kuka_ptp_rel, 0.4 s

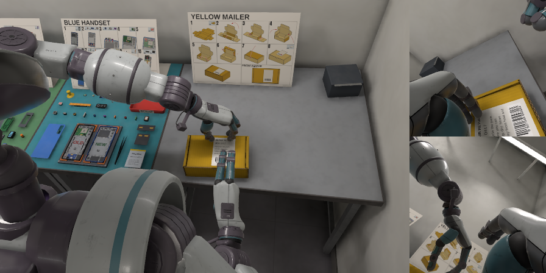R joints -35 51 -6 142 82 45 -59, 388 -270 153, 88 6 -47, 47 3 88, 119, tips 21 -14 152, 30 130 154, 6 130 155. L joints 109 16 -110 105 63 -36 31, 569 -224 98, 0 0 -100, -31 95 0, 41, tips 16 -29 153, 30 -90 155, 5 -90 155. Torso joints 496. Base. Camera -84 -364 986, 58 17 -79, 16 -98 -10

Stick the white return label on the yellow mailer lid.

R: PTP_REL {A1 0.19, A2 0.02, A3 -0.03, A4 -0.25, A5 0.20, A6 -0.11, A7 0.10}
R: GRIP(118.5)
L: PTP_REL {A1 3.25, A2 8.84, A3 -0.85, A4 10.67, A5 -1.22, A6 -0.99, A7 1.55}
L: GRIP(68.7)
L: SET_thumb({thumb_x 3.3, thumb_y 13.7, thumb_z 0.1})
L: SET_index({index_x 0.1, index_y -11.5, index_z 0.1})
L: SET_middle({middle_x -0.1, middle_y -11.1, middle_z -0.6})
